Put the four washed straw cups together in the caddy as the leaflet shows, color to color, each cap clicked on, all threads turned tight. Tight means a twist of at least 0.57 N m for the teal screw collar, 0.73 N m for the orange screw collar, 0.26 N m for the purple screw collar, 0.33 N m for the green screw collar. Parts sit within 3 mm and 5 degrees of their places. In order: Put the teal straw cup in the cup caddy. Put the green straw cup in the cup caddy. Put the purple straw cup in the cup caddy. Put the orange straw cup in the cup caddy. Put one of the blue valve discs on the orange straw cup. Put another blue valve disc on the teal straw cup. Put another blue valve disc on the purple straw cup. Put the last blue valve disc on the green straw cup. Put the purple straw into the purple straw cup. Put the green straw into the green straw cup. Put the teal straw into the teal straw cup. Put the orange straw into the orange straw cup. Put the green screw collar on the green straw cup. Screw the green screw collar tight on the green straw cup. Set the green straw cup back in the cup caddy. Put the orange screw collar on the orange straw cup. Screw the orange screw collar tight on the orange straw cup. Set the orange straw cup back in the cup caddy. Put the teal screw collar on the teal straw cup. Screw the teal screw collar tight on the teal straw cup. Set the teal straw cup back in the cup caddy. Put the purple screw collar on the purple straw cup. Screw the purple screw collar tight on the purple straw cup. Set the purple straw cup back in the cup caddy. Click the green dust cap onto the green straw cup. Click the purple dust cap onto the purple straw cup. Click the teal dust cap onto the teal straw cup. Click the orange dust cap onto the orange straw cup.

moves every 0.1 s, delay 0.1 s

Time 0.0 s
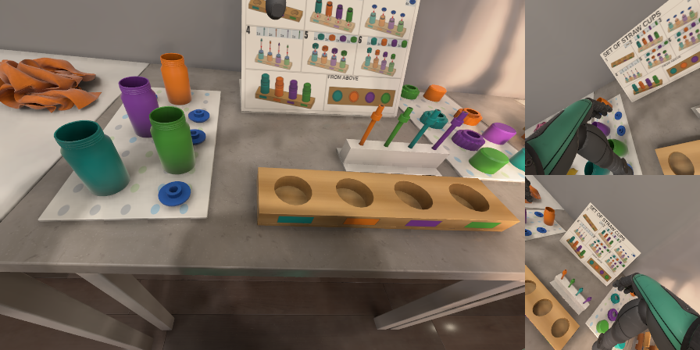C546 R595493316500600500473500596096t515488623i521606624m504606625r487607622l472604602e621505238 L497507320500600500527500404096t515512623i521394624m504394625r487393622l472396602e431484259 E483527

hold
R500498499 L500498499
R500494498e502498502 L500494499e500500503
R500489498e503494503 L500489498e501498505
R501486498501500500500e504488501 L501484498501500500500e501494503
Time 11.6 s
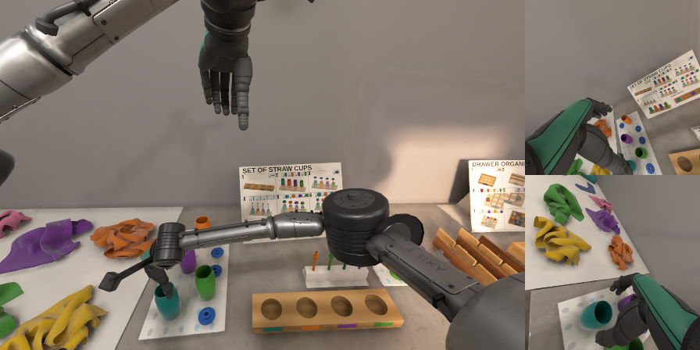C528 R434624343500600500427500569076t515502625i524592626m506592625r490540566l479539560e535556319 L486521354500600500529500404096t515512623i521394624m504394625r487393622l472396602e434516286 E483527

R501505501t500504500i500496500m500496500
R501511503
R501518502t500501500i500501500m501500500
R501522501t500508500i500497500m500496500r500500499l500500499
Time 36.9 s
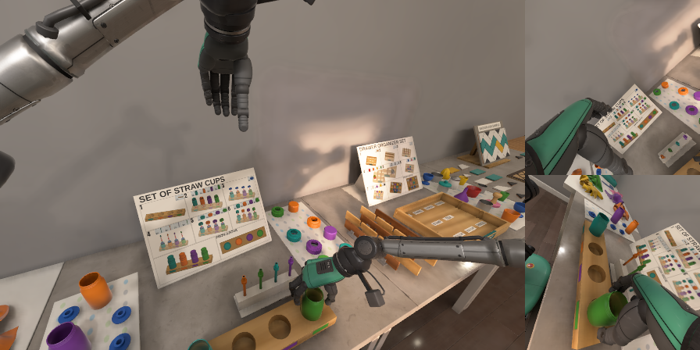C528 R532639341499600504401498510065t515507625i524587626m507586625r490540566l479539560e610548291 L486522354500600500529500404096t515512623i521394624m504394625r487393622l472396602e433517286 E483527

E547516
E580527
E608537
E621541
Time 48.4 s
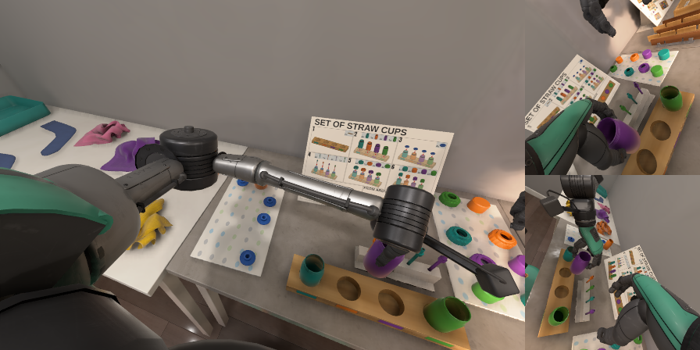C543 R608573296502600503436499577065t515507625i524587626m507586625r490540566l479539560e619531195 L563604305499600500425500433048t515486624i524423625m506423625r490458556l478459551e466560328 E528542

L529531477500502499500e529513483
L519536484500502499500e517515486
L510533492
L504525497
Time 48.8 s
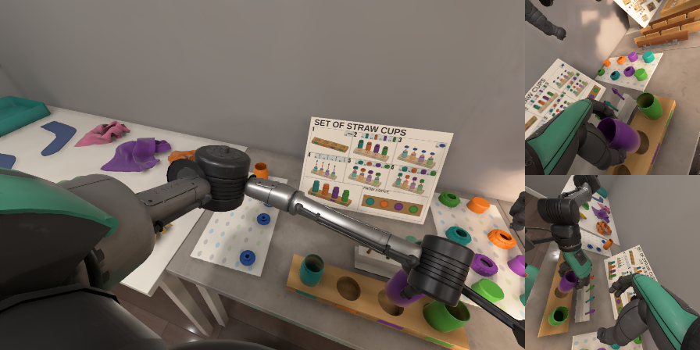C543 R608573296502600503436499577065t515507625i524587626m507586625r490540566l479539560e619531195 L575619296499600500423500436048t515486624i524423625m506423625r490458556l478459551e480566321 E528542

L501515499
hold
L499501500
hold
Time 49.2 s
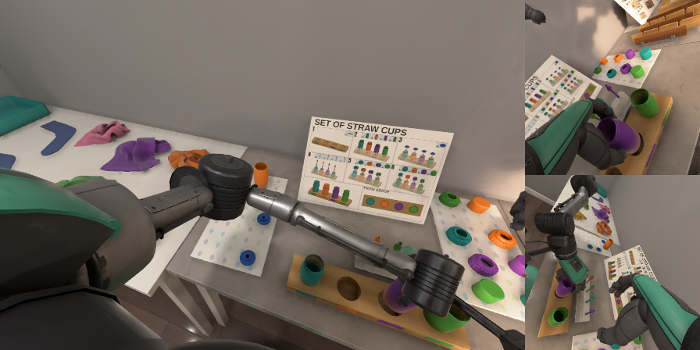C543 R608573296502600504436499577065t515507625i524587626m507586625r490540566l479539560e619531195 L575623296500600500423500436048t515486624i524423625m506423625r490458556l478459551e480568320 E528542

hold
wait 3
L499505500499500500500
L498511499499500501500
L498512500
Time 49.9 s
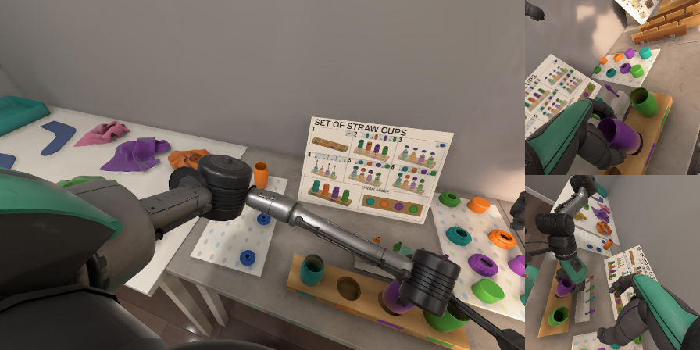C543 R608573296502600503436499577065t515507625i524587626m507586625r490540566l479539560e619531195 L575625296500600499423499436048t515486624i524423625m506423625r490458556l478459551e480569320 E528542

L500510501
L500509501
L500507500
L500504501
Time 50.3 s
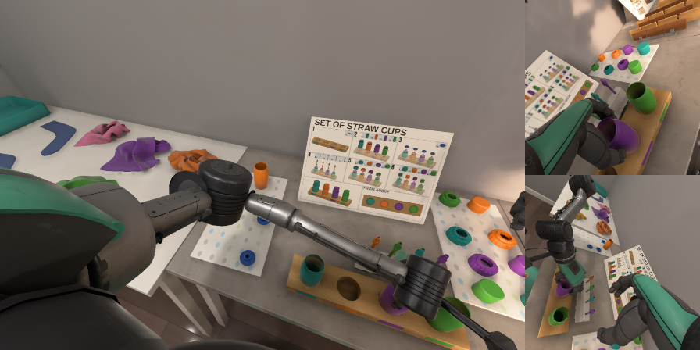C543 R608573296502600503436499577065t515507625i524587626m507586625r490540566l479539560e619531195 L575630296499600499423499436048t515486624i524423625m506423625r490458556l478459551e479571318 E528542

hold
hold
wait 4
L500504500
L500509500
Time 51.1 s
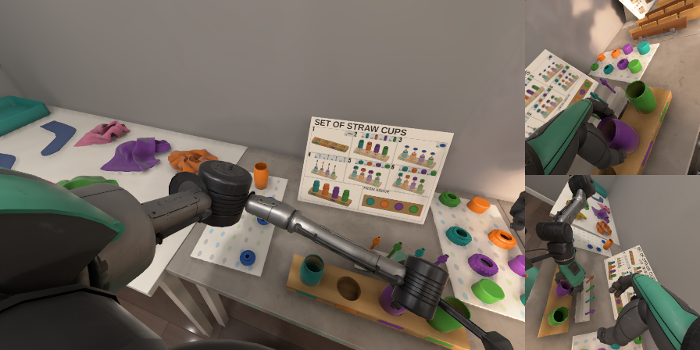C543 R608573296502600503436499577065t515507625i524587626m507586625r490540566l479539560e619531195 L575630296499600499423499436048t515486624i524423625m506423625r490458556l478459551e479571318 E528542

L500511499
L500509499
hold
L500501500
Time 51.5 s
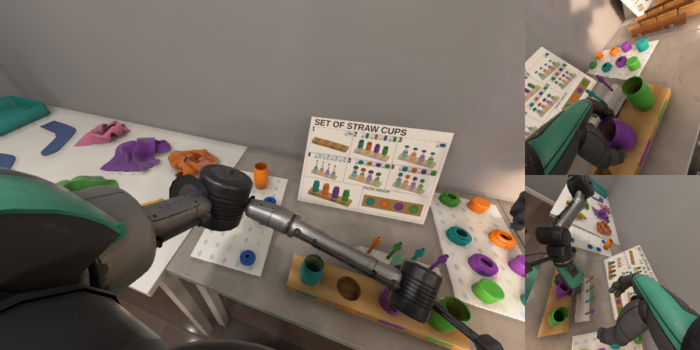C543 R608573296502600503436499577065t515507625i524587626m507586625r490540566l479539560e619531195 L575635296499600499423499436048t515486624i524423625m506423625r490458556l478459551e479573317 E528542

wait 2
Lt500483498i499509499m500509498r500499500
Lt500494500i500503500m500503500
Lt500501500i500499500m500499500r500501500
Lt500501500m500499500r500501500
Lt500501500i500498500m500498500
Lt500502500i500498500m500498500
Lt500505500i500493500m500494500r500500501l500500501
Lt500506500i500493500m500493500r500502503l501502503
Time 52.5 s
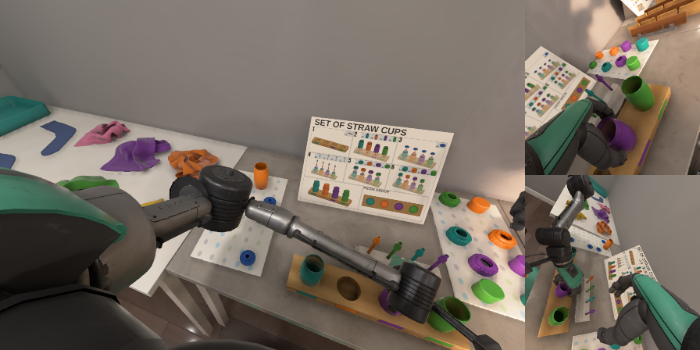C543 R608573296502600503436499577065t515507625i524587626m507586625r490540566l479539560e619531195 L575635296499600499423499436056t515490625i524419625m506419625r490458556l478459551e479573317 E528542

Lt500503500r500501506l501502505
Ll500501503
Lr500500503l500500502
Lr500500502l500500502
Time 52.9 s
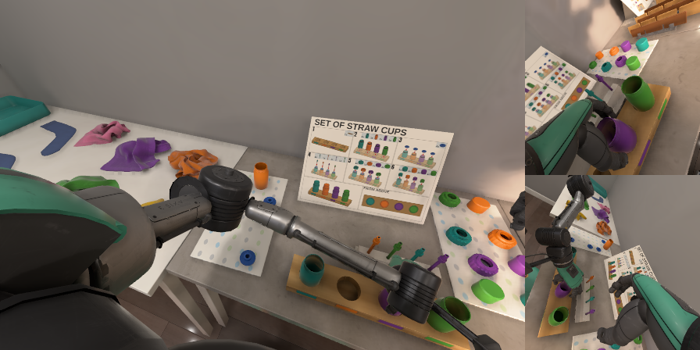C543 R608573296502600503436499577065t515507625i524587626m507586625r490540566l479539560e619531195 L575635296499600499423499436064t515493624i524414625m506413625r490460563l478461557e479573317 E528542

Lr500500502
Lr500500502
Lr500500502l501500502
L500498500r500500502
L500492500e501494504
L499484500t500503500i500497500m500497500l500500501e501490506
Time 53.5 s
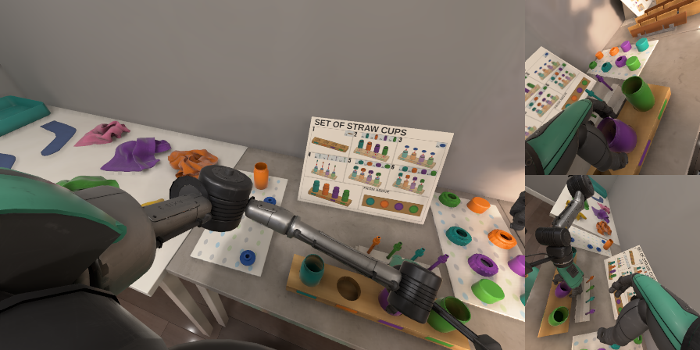C543 R608573296502600503436499577065t515507625i524587626m507586625r490540566l479539560e619531195 L575633296499600499423499436064t515493624i524414625m506413625r490460566l479461559e479572318 E528542

L499473500t500505500i500494500m500494500
L498464502t500505500
L490464513
L482468525
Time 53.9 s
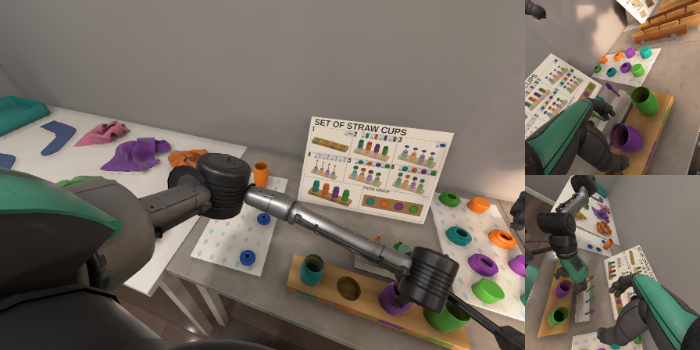C543 R608573296502600504436498577065t515507625i524587626m507586625r490540566l479539560e619531195 L573620299499600499423499436075t515498625i524408625m506408625r490460566l479461559e477567322 E528542

L474477535e467485519
L468485542e459485518
L466491545e455488515
L466495545500500500500e455490510
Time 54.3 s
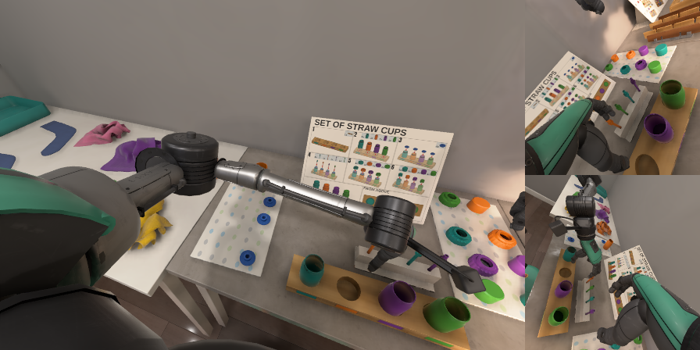C543 R608573296502600504436498577065t515507625i524587626m507586625r490540566l479539560e619531195 L560612316500600499423499436076t515499625i524408625m506408625r490460566l479461559e461561329 E528542

L467498545e456490507
L467499545e458488504
L466501545
L466501545
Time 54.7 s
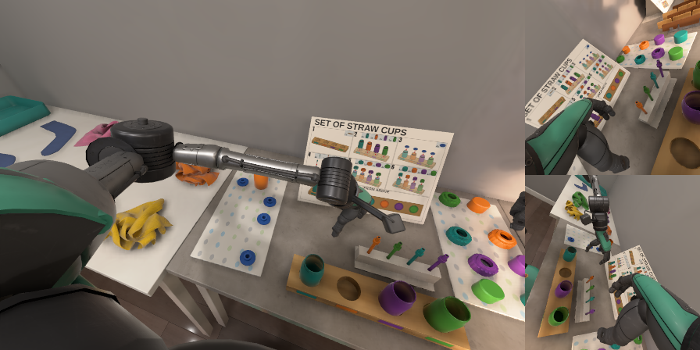C543 R608573296502600504436498577065t515507625i524587626m507586625r490540566l479539560e619531195 L545612335500600499423499436076t515499625i524408625m506408625r490460566l479461559e442556331 E528542

L466502545
L467503545
L467504545
L467504545e477491495
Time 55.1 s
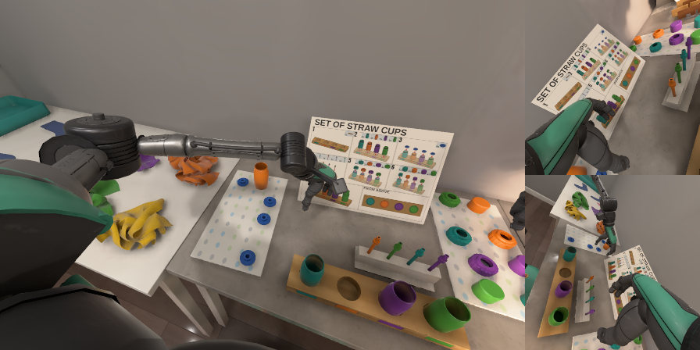C543 R608573296502600504436498577065t515507625i524587626m507586625r490540566l479539560e619531195 L531613355500600499423499436076t515499625i524408625m506408625r490460566l479461559e428553329 E528542

L466505545e480491495
L466505545501500500500e484494495
L467505545e487496495
L467506545e492498497
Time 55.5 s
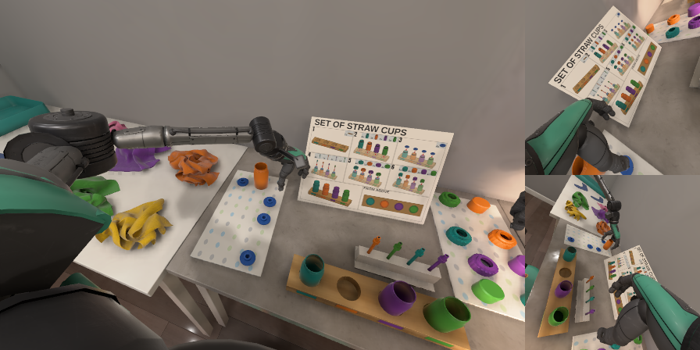C543 R608573296502600504436498577065t515507625i524587626m507586625r490540566l479539560e619531195 L516615375500600500423500436076t515499625i524408625m506408625r490460566l479461559e421551327 E528542

L467506545e495499498
L467506544e498500499
L470505540
L474505534
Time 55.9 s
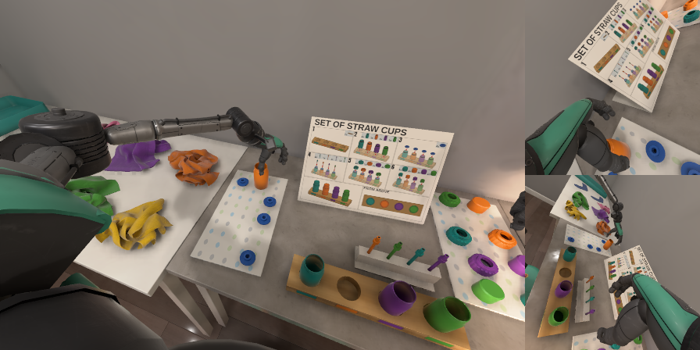C543 R608573296502600504436499577065t515507625i524587626m507586625r490540566l479539560e619531195 L502618394500600500423500436076t515499625i524408625m506408625r490460566l479461559e420551326 E528542

L481504525
L487503517
L494502508
L498500502
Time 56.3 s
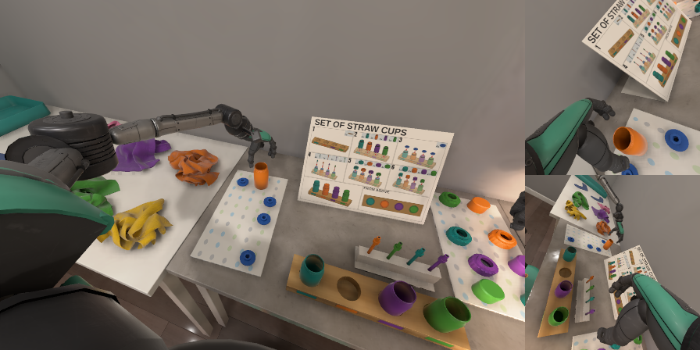C543 R608573296502600503436499577065t515507625i524587626m507586625r490540566l479539560e619531195 L496620402500600500423499436076t515499625i524408625m506408625r490460566l479461559e422552327 E528542

L500499500
hold
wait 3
L500505500t500496500i500504500m500505500
L499512500t500495500i499503500m500503499
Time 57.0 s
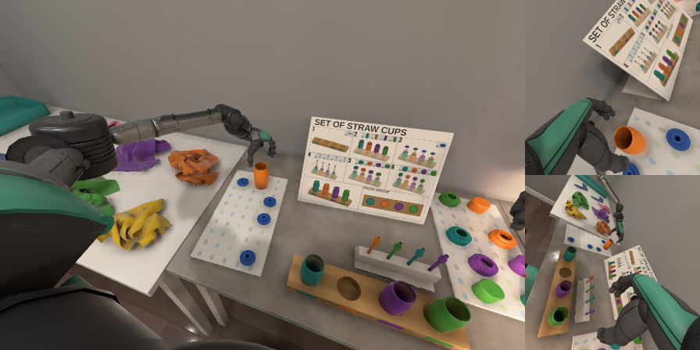C543 R608573296502600503436499577065t515507625i524587626m507586625r490540566l479539560e619531195 L496620402500600500423500436074t515498625i524409625m506408625r490460566l479461559e422552327 E528542

L499519499t500499500i500502500m500501500
L500523499t500498500i500502500m500502500
L500523500t500490500i500506500m500506500r500500498l500500498
L500521500t500498500i500501500m500501500r499500500l501500500
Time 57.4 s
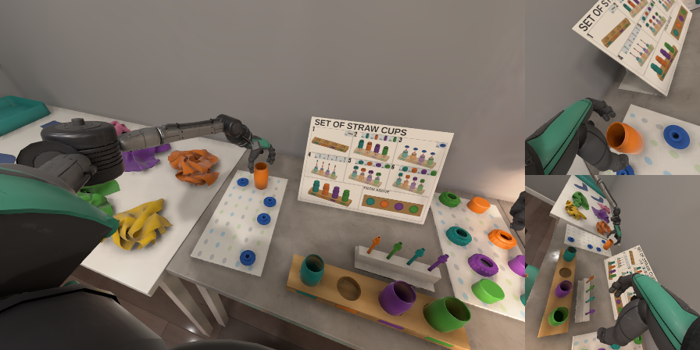C543 R608573296502600503436499577065t515507625i524587626m507586625r490540566l479539560e619531195 L496628402499600500423499436068t515495625i524412625m506411625r490460566l479461559e424555327 E528542

L500516500t500501500m500499500r500500501l500500501
L500511500m500498500r500500501l500500501
L500505500
hold
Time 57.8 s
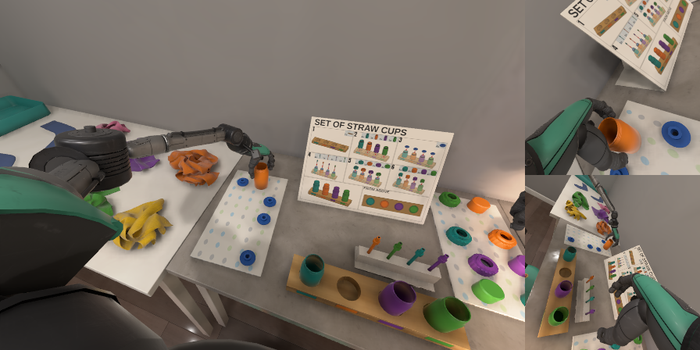C543 R608573296502600503436499577065t515507625i524587626m507586625r490540566l479539560e619531195 L496635402500600500423500436066t515494625i524412625m506412625r490460566l479461560e426559327 E528542

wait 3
L500500500
hold
hold
Lt500496500i500505500m500505500
hold
Lt500496500i500505500m500505500
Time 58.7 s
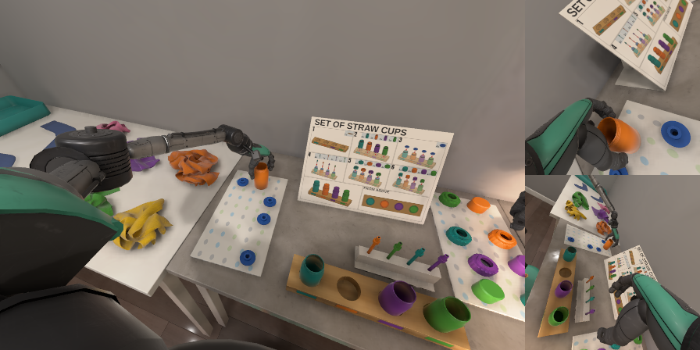C543 R608573296502600503436499577065t515507625i524587626m507586625r490540566l479539560e619531195 L496635402500600500423500436062t515492625i524415625m506415625r490460566l479461559e426559327 E528542

Lt500496500i500505500m500505500
Lt500496500i500505500m500505500
Li500505500m500505500
Lt500501500i500505500m500505500
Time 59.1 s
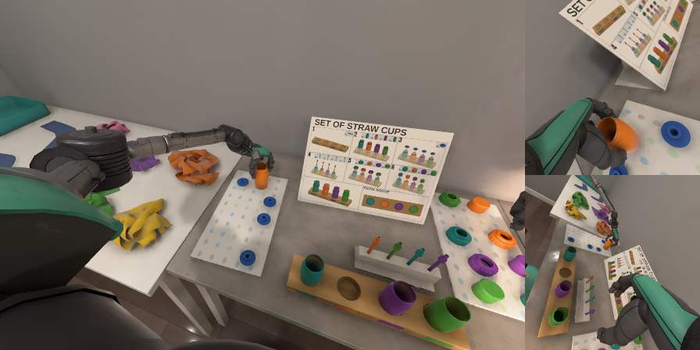C543 R608573296502600503436499577065t515507625i524587626m507586625r490540566l479539560e619531195 L496635402500600500423500436052t515488625i524422625m506421625r490460566l479461559e426559327 E528542

Lt500496500i500502500m500501500
Lt501487499i499504500m500504499r500500498l500500498
Lt501477497i499507499m500507498r500500497l501500497
Lt501477496i499509498m500509497r500500497
Lt501477496i499513498m500512497r500500497l501499497
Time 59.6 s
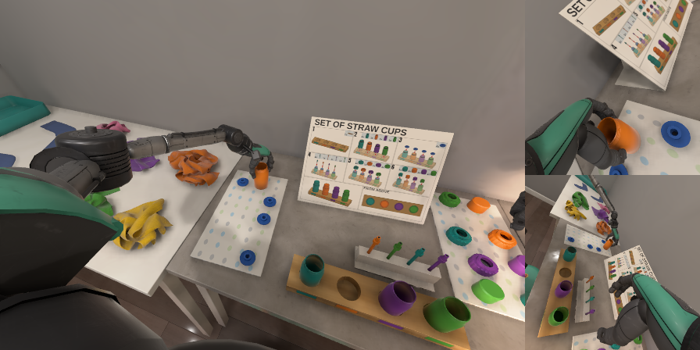C543 R608573296502600503436499577065t515507625i524587626m507586625r490540566l479539560e619531195 L496635402500600500423500436049t515486625i524422626m506422625r490460564l479461557e426559327 E528542

Lr500500497
Lr500500497l500500498
Lr500500497l500500498
L500495500
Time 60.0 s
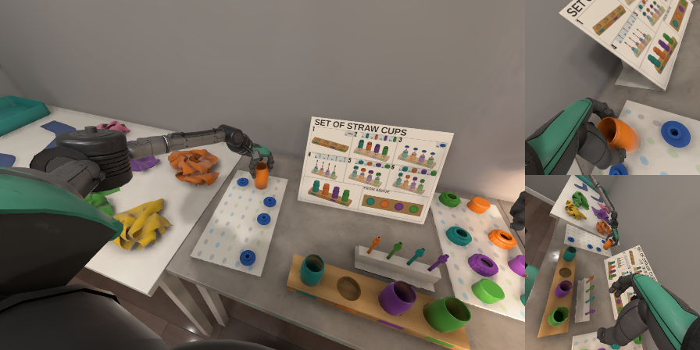C543 R608573296502600503436499577065t515507625i524587626m507586625r490540566l479539560e619531195 L496635402500600500423500436048t515486625i524423625m507422625r490460560l479460554e426559327 E528542

L500488500t502477496r500499497l500499498e496492501
L504481493e491488500
L510476482e486486498
L516473471r499499499l500499499
